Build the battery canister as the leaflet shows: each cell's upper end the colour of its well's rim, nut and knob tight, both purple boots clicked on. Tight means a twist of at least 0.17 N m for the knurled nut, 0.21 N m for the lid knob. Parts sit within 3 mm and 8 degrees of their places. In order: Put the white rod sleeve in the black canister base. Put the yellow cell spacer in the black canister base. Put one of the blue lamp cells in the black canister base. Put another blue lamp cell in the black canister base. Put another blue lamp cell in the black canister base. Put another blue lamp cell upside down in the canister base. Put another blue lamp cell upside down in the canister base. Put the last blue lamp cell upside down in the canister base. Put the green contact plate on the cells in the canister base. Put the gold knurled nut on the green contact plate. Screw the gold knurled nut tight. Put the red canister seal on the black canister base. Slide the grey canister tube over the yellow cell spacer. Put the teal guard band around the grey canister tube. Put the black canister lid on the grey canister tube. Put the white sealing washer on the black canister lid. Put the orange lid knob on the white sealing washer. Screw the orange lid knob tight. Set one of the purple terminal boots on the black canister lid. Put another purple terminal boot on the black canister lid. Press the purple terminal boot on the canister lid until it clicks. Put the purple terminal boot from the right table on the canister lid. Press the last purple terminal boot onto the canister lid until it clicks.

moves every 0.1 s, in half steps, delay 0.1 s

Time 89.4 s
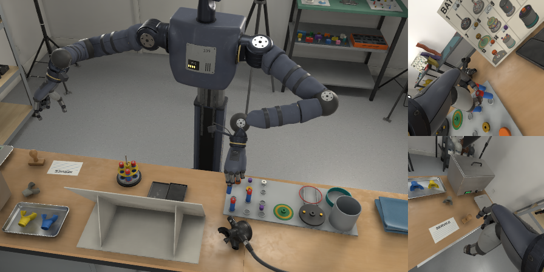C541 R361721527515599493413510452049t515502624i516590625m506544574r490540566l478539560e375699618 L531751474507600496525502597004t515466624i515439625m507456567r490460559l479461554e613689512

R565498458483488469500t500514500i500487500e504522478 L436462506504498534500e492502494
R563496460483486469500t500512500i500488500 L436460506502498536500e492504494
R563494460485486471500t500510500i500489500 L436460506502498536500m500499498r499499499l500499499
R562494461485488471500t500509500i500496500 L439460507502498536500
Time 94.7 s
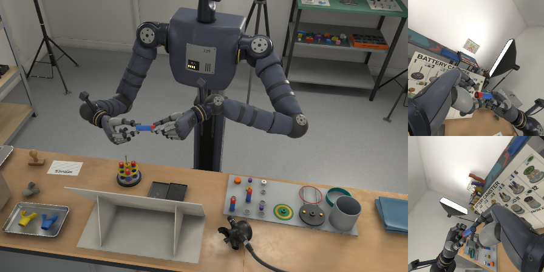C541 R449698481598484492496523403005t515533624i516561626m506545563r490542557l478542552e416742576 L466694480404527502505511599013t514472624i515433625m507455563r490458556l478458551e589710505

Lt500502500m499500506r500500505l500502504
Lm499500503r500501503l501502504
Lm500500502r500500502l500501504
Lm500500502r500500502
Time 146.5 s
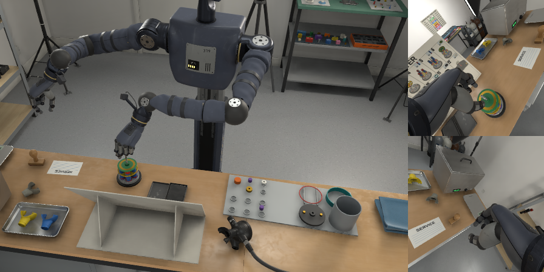C541 R351721533500600500409500458011t515528624i515565625m506544574r490540566l478539560e374697621 L432740497488599509558500582030t515483626i515420628m506456588r490460566l479460559e532689496

Lt501524496i506480496m501447528
Li505491497m502462508
Lm502482500
hold
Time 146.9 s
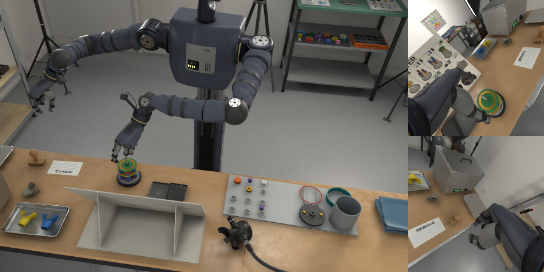C541 R351721533500600500409500458011t515528624i515565625m506544574r490540566l478539560e374697621 L432740497488599509558500582096t515511623i523398626m506399626r490460566l479460559e532689496

hold
hold
hold
L527504497500502500500t500486502i500505500m500508500
L554508495499502499500t500483502i500509500m500512500
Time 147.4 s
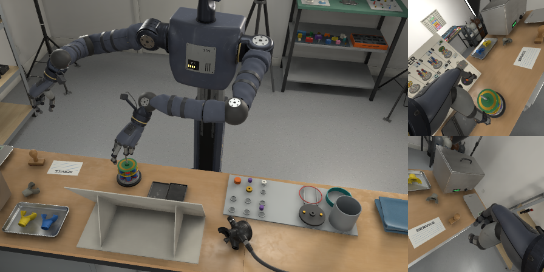C541 R350721533500600500409500458011t515528624i515565625m506544574r490540566l478539560e374697621 L433741497488599509558500582096t515512623i524399626m506394625r490460566l479460559e532689496

L578514492499504499500t500485501i500507499m500512500
L594518491499504499500t500489500m500512500e584502483
L598520490499504496500t499489500i500506499m500512500e590498487
L598518490499504496500t499487500i500511500m500512500e592498492
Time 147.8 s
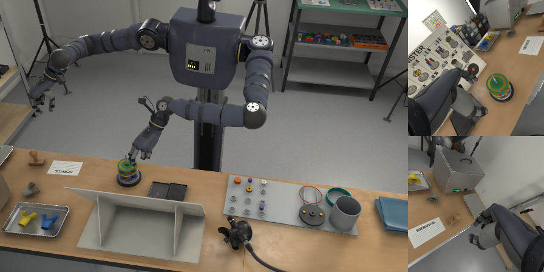C541 R351721533500600500409500458011t515528624i515565625m506544574r490540566l478539560e374697621 L451744495490599507560500580069t515493625i524408625m506410625r490460566l479460559e547690492

L597518491499504496500t500488500i500512500m500512500e598500498
L597518491497504497500t500491500i500511500m500512500e596498505
L600520491497504497500t500493500i500512500m500511500e597498512
L600520491499504496500t500498500i500505500m500505500e597496518
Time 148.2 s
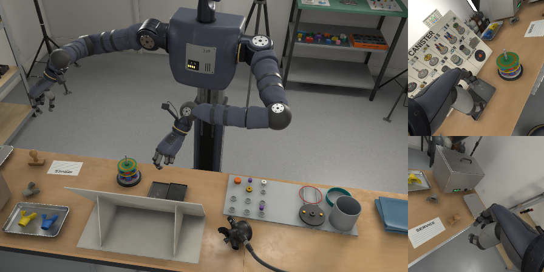C541 R350721533500600500409500458011t515528624i515565625m506544574r490540566l478539560e374697621 L473748493492600506562501578041t515480625i524422626m506425626r490460566l479460559e568690492

L598518490499506496500t500498500i500506500m501503500e596490524
L597518488t500496499m500503499e599492532
L598518490499504499500t500499500m500501500e594488539
L598520493497504497500
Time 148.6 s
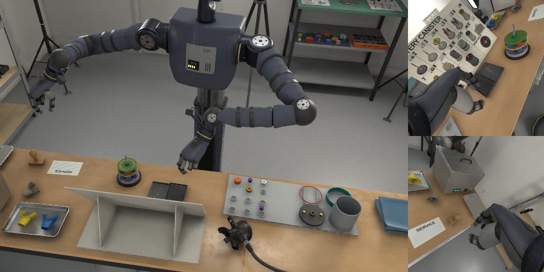C541 R351721533500600500409500458011t515528624i515565625m506544574r490540566l478539560e374697621 L495752490494600505565500576030t515476624i524430626m506431625r490460566l479460559e590688497

L598520490499504496500t500501500
L598518490499504496500
L598518490497504497500
L598518490497504497500
